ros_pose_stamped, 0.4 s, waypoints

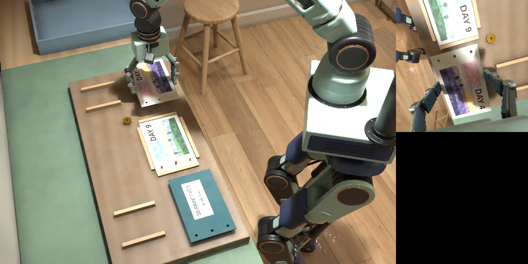R 545 -47 74, 0 0 -100, 86 50 0, 114. Camera 204 962 1052, 13 -65 -75, -98 -20 0
pose: {position: {x: 0.5452, y: -0.0475, z: 0.0742}, orientation: {x: 0.498, y: 0.867, z: 0.002, w: 0.000}}
gripper: {position: 0.1141}

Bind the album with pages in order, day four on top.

pose: {position: {x: 0.4770, y: 0.0947, z: 0.0757}, orientation: {x: 0.498, y: 0.867, z: 0.001, w: -0.001}}
gripper: {position: 0.1113}
